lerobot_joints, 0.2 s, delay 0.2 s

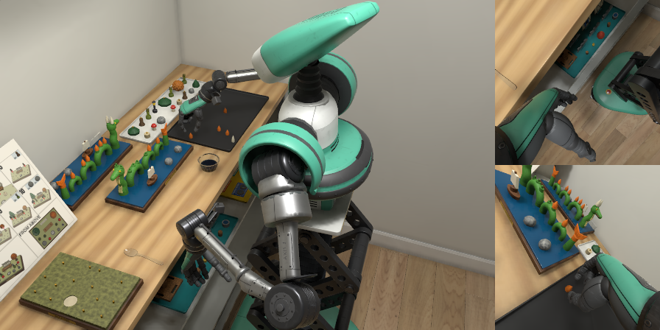R joints 42 68 -49 103 71 -44 0, 520 -279 41, 5 3 -100, 87 48 6, 14, tips 15 26 124, 15 67 125, 6 43 74, -10 40 66, -21 39 60. L joints -34 45 9 140 45 -95 13, 181 268 -28, -61 10 -78, -74 26 61, 96, tips 15 12 123, 21 -106 124, 4 -106 125, -13 -107 122, -28 -104 102. Torso joints 291. Base. Camera -190 1032 1035, 27 -74 -62, -94 -35 1
{"right_j1.pos": 41.7, "right_j2.pos": 67.5, "right_j3.pos": -49.1, "right_j4.pos": 102.5, "right_j5.pos": 70.8, "right_j6.pos": -44.5, "right_j7.pos": 0.2, "right_grip.pos": 14, "right_thumb_x.pos": 14.8, "right_thumb_y.pos": 26.5, "right_thumb_z.pos": 124.5, "right_index_x.pos": 15.4, "right_index_y.pos": 67.5, "right_index_z.pos": 125.2, "right_middle_x.pos": 6.4, "right_middle_y.pos": 43.2, "right_middle_z.pos": 74.2, "right_ring_x.pos": -9.6, "right_ring_y.pos": 40.3, "right_ring_z.pos": 66.0, "right_little_x.pos": -21.1, "right_little_y.pos": 39.4, "right_little_z.pos": 59.8, "left_j1.pos": -34.3, "left_j2.pos": 44.6, "left_j3.pos": 8.7, "left_j4.pos": 140.1, "left_j5.pos": 44.9, "left_j6.pos": -94.6, "left_j7.pos": 12.9, "left_grip.pos": 100, "left_thumb_x.pos": 15.0, "left_thumb_y.pos": 12.0, "left_thumb_z.pos": 123.1, "left_index_x.pos": 21.1, "left_index_y.pos": -105.7, "left_index_z.pos": 124.2, "left_middle_x.pos": 4.0, "left_middle_y.pos": -106.2, "left_middle_z.pos": 125.3, "left_ring_x.pos": -12.6, "left_ring_y.pos": -106.9, "left_ring_z.pos": 121.5, "left_little_x.pos": -28.1, "left_little_y.pos": -104.4, "left_little_z.pos": 102.2, "t1.pos": 291.0, "forward.pos": 0.0, "left.pos": 0.0, "turn_left.pos": 0.0}

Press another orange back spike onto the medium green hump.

{"right_j1.pos": 41.4, "right_j2.pos": 67.2, "right_j3.pos": -49.3, "right_j4.pos": 102.0, "right_j5.pos": 70.5, "right_j6.pos": -44.0, "right_j7.pos": -0.1, "right_grip.pos": 15, "right_thumb_x.pos": 14.9, "right_thumb_y.pos": 26.3, "right_thumb_z.pos": 124.5, "right_index_x.pos": 15.3, "right_index_y.pos": 67.3, "right_index_z.pos": 125.1, "right_middle_x.pos": 6.1, "right_middle_y.pos": 43.4, "right_middle_z.pos": 73.9, "right_ring_x.pos": -9.6, "right_ring_y.pos": 40.3, "right_ring_z.pos": 66.0, "right_little_x.pos": -20.9, "right_little_y.pos": 39.4, "right_little_z.pos": 60.0, "left_j1.pos": -34.3, "left_j2.pos": 44.6, "left_j3.pos": 8.7, "left_j4.pos": 140.1, "left_j5.pos": 44.9, "left_j6.pos": -94.6, "left_j7.pos": 12.9, "left_grip.pos": 100, "left_thumb_x.pos": 15.0, "left_thumb_y.pos": 12.0, "left_thumb_z.pos": 123.1, "left_index_x.pos": 21.1, "left_index_y.pos": -105.7, "left_index_z.pos": 124.2, "left_middle_x.pos": 3.9, "left_middle_y.pos": -106.2, "left_middle_z.pos": 125.3, "left_ring_x.pos": -12.6, "left_ring_y.pos": -106.9, "left_ring_z.pos": 121.5, "left_little_x.pos": -28.2, "left_little_y.pos": -104.4, "left_little_z.pos": 102.2, "t1.pos": 291.0, "forward.pos": 0.0, "left.pos": 0.1, "turn_left.pos": 0.0}
